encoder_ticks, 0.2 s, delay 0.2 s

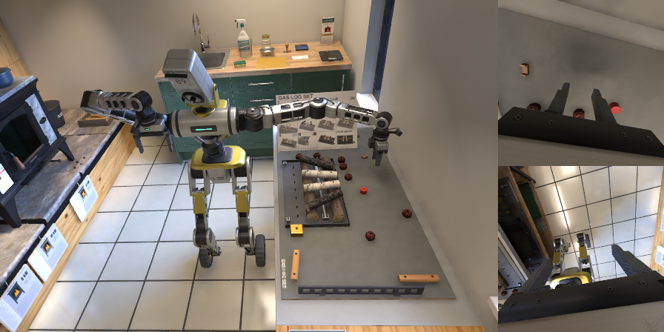R joints 147 43 -107 113 -43 97 -113, 304 -157 340, 0 0 -100, 0 -100 0, 110. L joints 80 105 -88 44 97 -87 29, 117 774 97, 0 -1 -100, 100 -1 0, 42. Torso joints 375. Base. Camera 1377 326 1037, -80 -9 -60, -4 100 -9
3726,2542,833,3339,1554,3152,759,110,2963,3241,1052,2552,3148,1054,2375,42,375,0,0,2048

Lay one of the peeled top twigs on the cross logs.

3726,2542,833,3338,1554,3152,759,110,2973,3226,991,2527,3181,1094,2362,42,375,0,0,2048
